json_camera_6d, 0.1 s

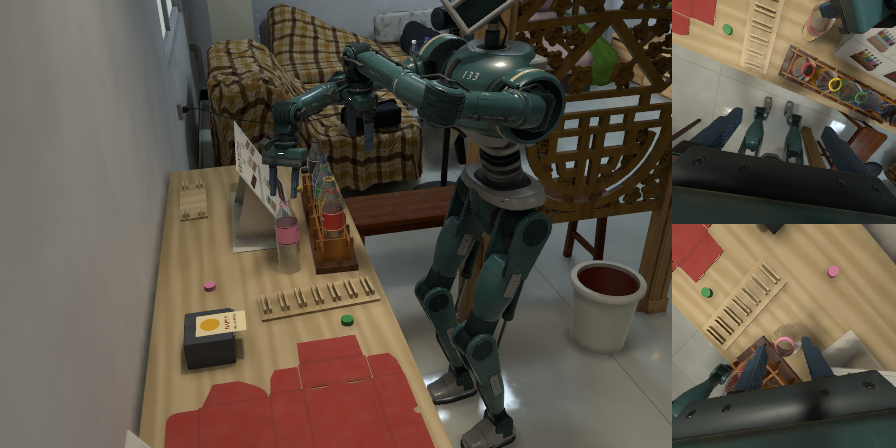R -140 -84 1687, -5 97 22, -94 -12 31, 48. L 62 -222 1627, 4 88 48, -33 -44 83, 110. Base. Camera 971, -4 -88 -48
{"right": {"position": [-0.140, -0.084, 1.687], "rotation": [-0.332, 0.189, -0.924, -0.942, -0.123, 0.313], "gripper": 0.048}, "left": {"position": [0.062, -0.222, 1.627], "rotation": [-0.943, 0.193, -0.270, -0.330, -0.443, 0.834], "gripper": 0.110}, "base": [0.000, 0.000, 0.000]}

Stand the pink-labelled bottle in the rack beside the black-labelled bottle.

{"right": {"position": [-0.138, -0.068, 1.696], "rotation": [-0.332, 0.189, -0.924, -0.942, -0.123, 0.313], "gripper": 0.048}, "left": {"position": [0.062, -0.222, 1.627], "rotation": [-0.943, 0.193, -0.270, -0.330, -0.443, 0.834], "gripper": 0.110}, "base": [0.000, 0.000, 0.000]}
